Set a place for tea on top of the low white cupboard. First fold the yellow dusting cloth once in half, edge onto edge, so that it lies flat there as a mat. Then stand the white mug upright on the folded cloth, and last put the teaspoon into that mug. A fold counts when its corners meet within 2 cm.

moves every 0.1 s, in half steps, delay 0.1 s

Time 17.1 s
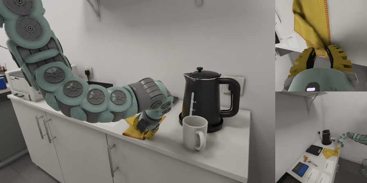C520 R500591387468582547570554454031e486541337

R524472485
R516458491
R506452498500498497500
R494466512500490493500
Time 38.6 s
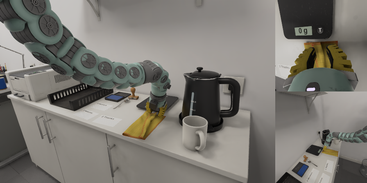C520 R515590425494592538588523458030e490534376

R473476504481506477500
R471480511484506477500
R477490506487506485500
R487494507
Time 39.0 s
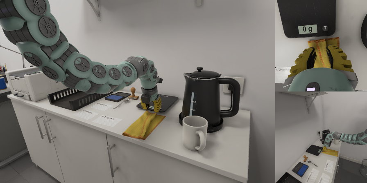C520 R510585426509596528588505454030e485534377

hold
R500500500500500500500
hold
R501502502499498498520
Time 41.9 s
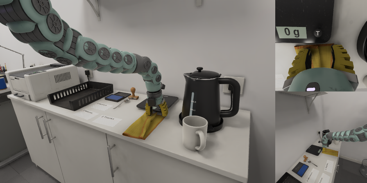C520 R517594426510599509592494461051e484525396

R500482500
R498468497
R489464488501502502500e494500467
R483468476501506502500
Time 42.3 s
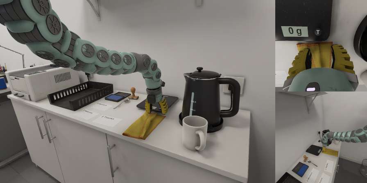C520 R517590426510599509592494461051e484526394

R474474464501506502500
R470484455501506502500
R467492447502508503500
R464496442502510503500
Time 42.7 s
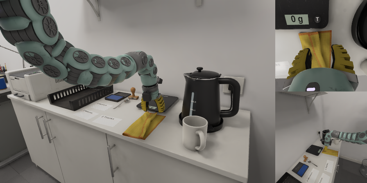C520 R511585418510599510590495458051e485528381

R460494437502510503500
R457494433503510505500e503504414
R455494427503512505500e499498412
R455496427501512504500e490502417
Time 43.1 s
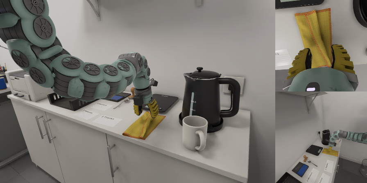C520 R503583405509599511587498451051e486531363

R461496439501510504500e485508437
R474496460502508503500e486504453
R488498479
R497500492
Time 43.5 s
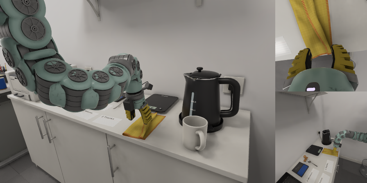C520 R495582394508599512584500446051e483531349

hold
hold
hold
hold
R505502507497492500500
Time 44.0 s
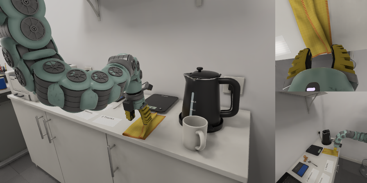C520 R495582394508599512584500446051e483531348

R508506514494484499500
R513510525490476497500
R516512530488470497500
R519512533486468498500
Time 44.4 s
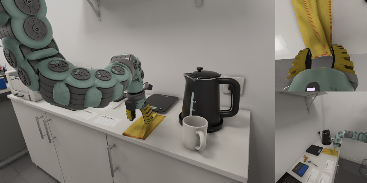C520 R497584396507599509589498454051e484531352

R517514534486468498500
R515522528489472498500
R513532518492478496500
R511536505496488498500
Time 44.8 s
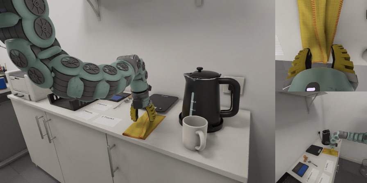C520 R501588403508600500597493477051e484532365

R507534500499496498500
R511520495498500494500
R513504493499502488500
R519496489500502486500
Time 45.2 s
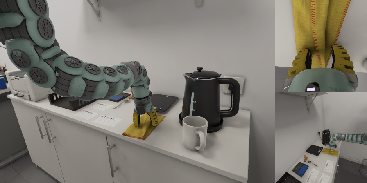C520 R503594403511599499598489481051e483534366

R522494487497504482500
R524490485494508477500
R523486488494512470500e487506499
R530486486492516469500
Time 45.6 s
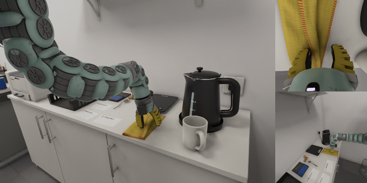C520 R508592400525597495594475478051e482534365

R534492483491520474500
R535498487496518491500
R532504490503514508500
R530508491510510520500
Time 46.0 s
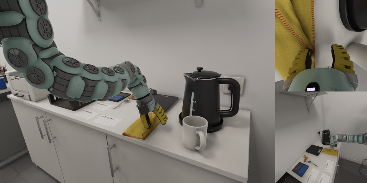C520 R514591398537592488587462469051e481534366

R529508492510506525500
R520490493510504520500
R507470495509504516500
R495460486509506513500
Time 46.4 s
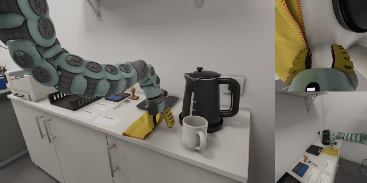C520 R520591396522597492590477462051e486532367

R485462476510508515500
R472470464513510518500
R463484455511510519500
R463492458510508517500
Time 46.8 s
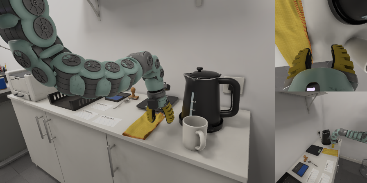C520 R516583391510600500589491455051e490528354

R472496471507506513500
R485496486505502507500
hold
hold
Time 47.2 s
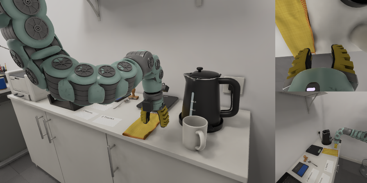C520 R511582385503600504588499452051e490528348

hold
R484512502497500500485
R468526500495500496500
R459538497493498493500
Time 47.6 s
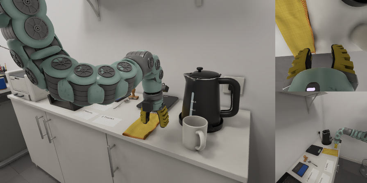C520 R510582385503600504588499452051e489529348

R462540495491498491500
R483538493493498493500
R501534487494500495500
R516522484495502496500
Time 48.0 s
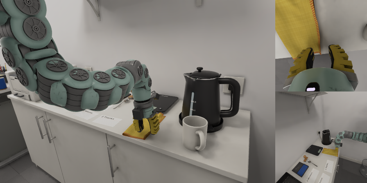C520 R503591384508600498588492453038e484534348

R520510486499502498500
R519504489
R515502487500502500500
R509486491501500502500
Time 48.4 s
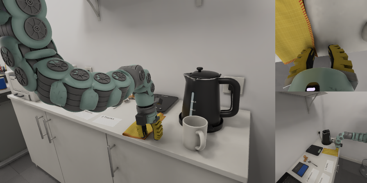C520 R506594382509600497587490452038e484534347

R505466497503498505500
R508452501506496508500
R514450500507496510500
R519456499507496510500
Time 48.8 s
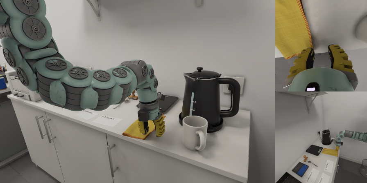C520 R508588381506600499588494453038e486531345

R519466499506498508500
R511482502
hold
hold
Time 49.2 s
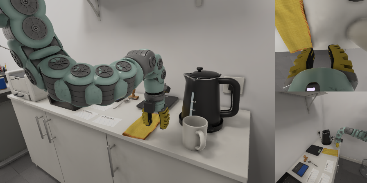C520 R511581381501600503589500454038e490528345

hold
R488514504498500497500
R475530506495502493500
R467542506494502492500
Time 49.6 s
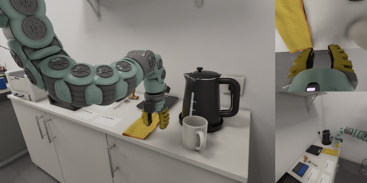C520 R510582381502600502589499454038e488529345

R473546504494502492500
R490542500495500496500
R503534493496500501500
R510524490
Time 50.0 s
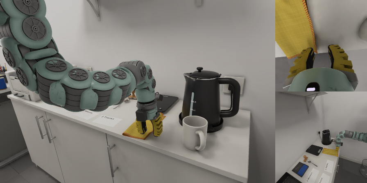C520 R505590381506600498588493454038e485533346

R513518491
R510512490501500502500
R508508494
R505504497
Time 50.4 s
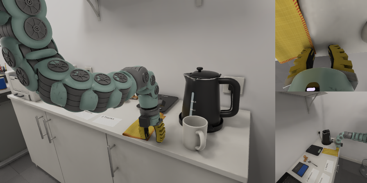C520 R508595379505600498588494453038e485535346

hold
R500502497
hold
R500498497
R500482497
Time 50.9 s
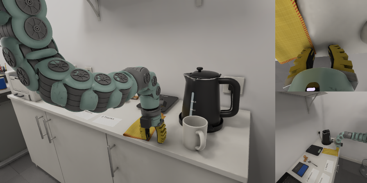C520 R508595379505600498588495453038e486535346

R502462499
R509440499
R514426500499498498500
R524414493497498495500
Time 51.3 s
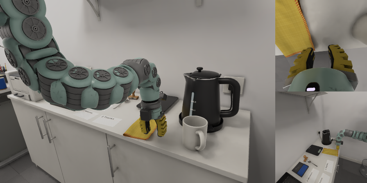C520 R509586379505600498588494453038e487531345

R536410492497496492500
R551420486495496493500
R566436485495496493500e531468512
R576460485497496495500
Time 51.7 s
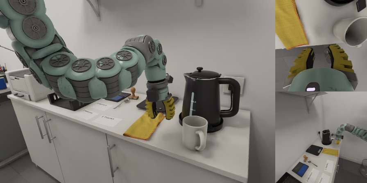C520 R520568376511599495589488456038e494520345

R577482484497496495500
R564496484e520496518
R546498489498498497500
R524500495
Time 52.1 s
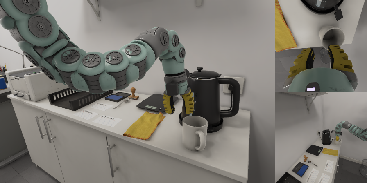C520 R532565374513599494590486458038e497519348

hold
hold
hold
R503514505502500499500
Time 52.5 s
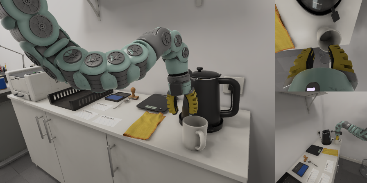C520 R534565373514599493590485459038e498519349

R506532505
R506542505502500499500
R504542502
R503540500
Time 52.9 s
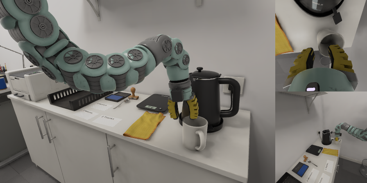C520 R535573374514599494590485458038e497523351

R502538499
R502536499
R504530499
R503518500
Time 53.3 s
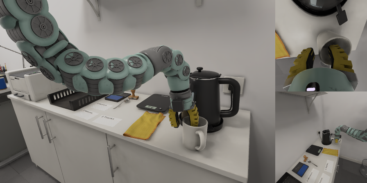C520 R536580374514599494590485458038e496526352

R500506500
hold
hold
R500500500500500500462
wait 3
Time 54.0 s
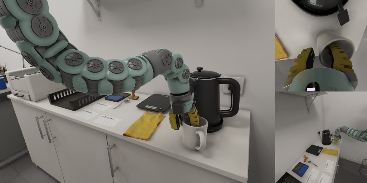C520 R536581374514599494590484458038e496527353

hold
hold
hold
hold
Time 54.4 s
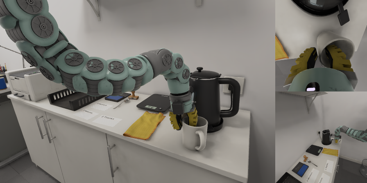C520 R536581374514599494590484459019e496527353

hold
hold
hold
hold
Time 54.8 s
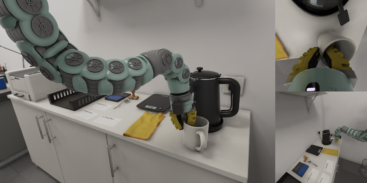C520 R536581374514599494590484459004e496527353

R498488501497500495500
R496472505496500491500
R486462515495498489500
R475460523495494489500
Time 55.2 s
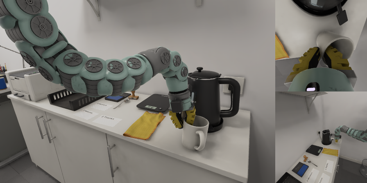C520 R535578374517598493589481459003e495526352

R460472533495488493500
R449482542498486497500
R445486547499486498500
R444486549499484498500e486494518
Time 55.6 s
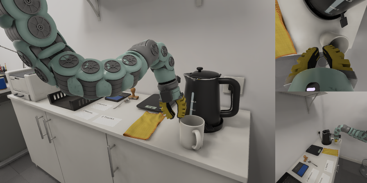C520 R526571382524597492591474467010e492525353

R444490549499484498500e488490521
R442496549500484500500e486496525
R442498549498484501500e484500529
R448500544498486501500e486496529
